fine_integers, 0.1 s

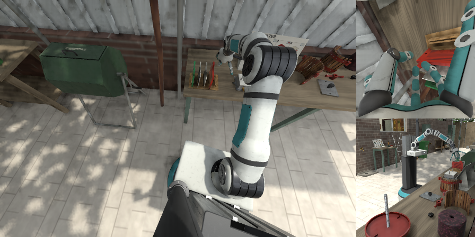R 838 113 217, 54 -2 -84, -38 88 -27, 28, tips 0 -22 146, 112 -36 129, 13 18 147, -13 18 147, -113 -37 129. Base. Camera 2 206 825, 41 13 -90, 29 -96 0
83823,11285,21689,-6158,25056,-2133,2824,0,-2211,14643,11241,-3637,12932,1287,1800,14670,-1278,1805,14664,-11276,-3672,12904,0,0,0

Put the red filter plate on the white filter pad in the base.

84595,14497,21497,-4714,26061,-965,2821,0,-2220,14643,11320,-3702,12943,1250,1809,14677,-1279,1819,14661,-11245,-3629,12963,-8,8,0
